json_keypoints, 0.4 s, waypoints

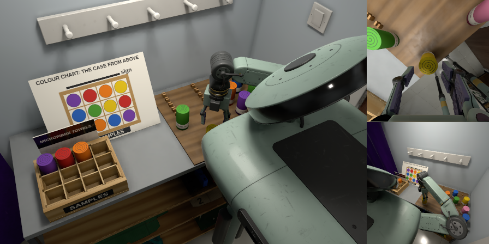R 465 -38 936, 0 0 -100, -69 -73 0, 64. Base. Camera -128 406 1709, 60 -32 -73, -45 -89 2
{"arm": {"points": [465.0, -37.8, 1055.6, 493.9, -7.4, 935.6, 436.2, -68.1, 935.6]}, "base": [0.0, 0.0, 0.000]}

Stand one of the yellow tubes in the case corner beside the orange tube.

{"arm": {"points": [464.7, -38.5, 1003.0, 493.5, -8.1, 883.0, 435.9, -68.8, 883.0]}}
